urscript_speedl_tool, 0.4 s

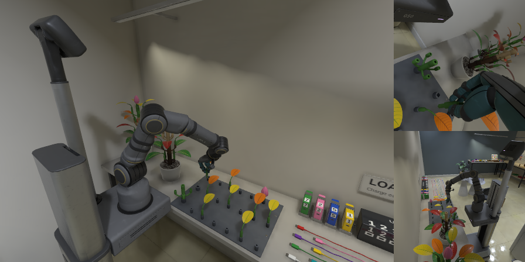R 39 510 821, 18 96 22, -79 1 62, 4, tips 12 29 104, 20 45 106, 6 47 105. Base. Camera 715, -1 34 94, 100 2 0

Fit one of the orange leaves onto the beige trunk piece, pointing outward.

speedl(in_tool([-0.148, 0.210, -0.099, 0.00, 0.00, 0.00]), a=5)
rq_move(255)
set_thumb([0.000, 0.000, 0.000])
set_index([0.000, 0.000, 0.000])
set_middle([0.000, 0.000, 0.000])
set_base([0.000, 0.000, 0.000])
